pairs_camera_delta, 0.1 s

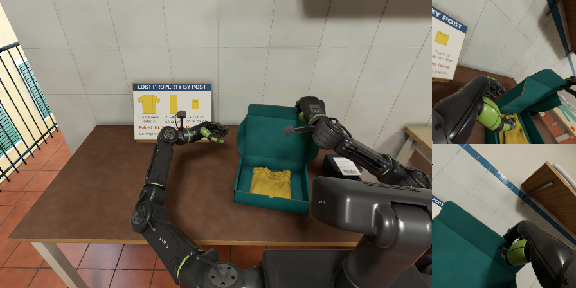R 302 -115 868, 1 7 100, 1 -100 7, 0, tips 16 45 121, 20 58 125, 5 55 124, -13 54 122, -29 56 109. L 31 -34 941, 94 33 5, -16 60 -79, 61, tips 15 -9 124, 21 -85 125, 4 -85 125, -13 -86 122, -28 -88 109. Base. Camera 1572, -1 -80 -60

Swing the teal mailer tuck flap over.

R: position x=+0 y=+3 z=+0 rotation rx=+2.5 ry=-0.1 rz=+0.1 thumb thumb_x=-2 thumb_y=+22 thumb_z=-12 index index_x=-1 index_y=-23 index_z=-11 middle middle_x=+0 middle_y=-6 middle_z=-4 ring ring_x=+1 ring_y=-3 ring_z=-1 little little_x=+3 little_y=-3 little_z=-1 | L: position x=+0 y=+0 z=+0 rotation rx=-0.1 ry=+0.0 rz=+0.0 grip=-1 thumb thumb_x=+0 thumb_y=+0 thumb_z=+0 index index_x=+0 index_y=+0 index_z=+0 middle middle_x=+0 middle_y=+0 middle_z=+0 ring ring_x=+0 ring_y=+0 ring_z=+0 little little_x=+0 little_y=+1 little_z=+0 | base forward=+0 left=+0 turn_left=+0.0
